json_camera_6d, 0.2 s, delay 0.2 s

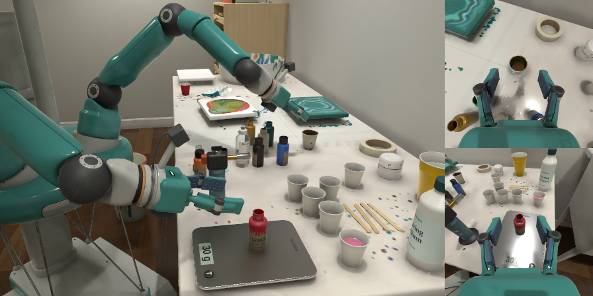R 8 81 599, 87 16 47, 39 37 -84, 64. L 232 -110 1073, 70 41 59, 47 36 -81, 71. Camera 473, -1 -91 -41
{"right": {"position": [0.008, 0.081, 0.599], "rotation": [0.309, -0.914, -0.263, 0.390, 0.374, -0.841], "gripper": 0.064}, "left": {"position": [0.232, -0.110, 1.073], "rotation": [0.541, -0.839, -0.058, 0.469, 0.358, -0.808], "gripper": 0.071}}

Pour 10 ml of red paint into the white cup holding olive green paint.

{"done": true}
